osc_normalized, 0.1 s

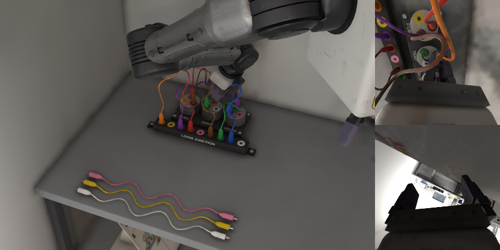R 126 -67 983, -36 61 -71, -31 -79 -52, 94. L 497 153 923, 30 22 -93, 59 -81 0, 11. Base. Camera -582 568 1827, 71 -22 -66, -29 -96 0

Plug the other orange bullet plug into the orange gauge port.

[0.000, 0.000, 0.000, 0.000, 0.000, 0.000, -1.00, -0.006, 0.006, -0.009, 0.000, 0.000, 0.000, 1.00, 0.000, 0.000, 0.000]
